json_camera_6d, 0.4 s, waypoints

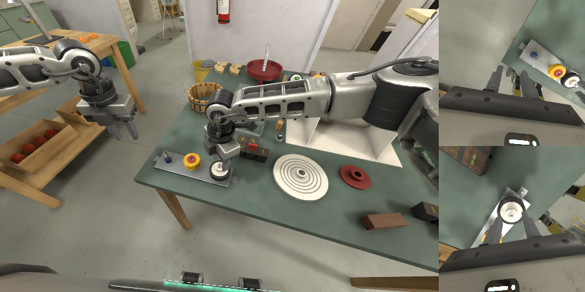R 5 49 509, 0 64 77, 52 66 -55, 42. L -271 -32 470, 0 64 77, 100 -4 3, 38. Base. Camera 513, 0 -64 -77
{"right": {"position": [0.005, 0.049, 0.509], "rotation": [0.854, -0.401, 0.331, 0.520, 0.657, -0.547], "gripper": 0.042}, "left": {"position": [-0.271, -0.032, 0.470], "rotation": [-0.048, -0.770, 0.636, 0.999, -0.036, 0.032], "gripper": 0.038}, "base": [0.000, 0.000, 0.000]}

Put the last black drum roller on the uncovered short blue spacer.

{"right": {"position": [0.069, 0.019, 0.465], "rotation": [0.855, -0.399, 0.331, 0.519, 0.656, -0.548], "gripper": 0.042}, "left": {"position": [-0.271, -0.032, 0.470], "rotation": [-0.048, -0.770, 0.636, 0.999, -0.036, 0.033], "gripper": 0.038}, "base": [0.000, 0.000, 0.000]}
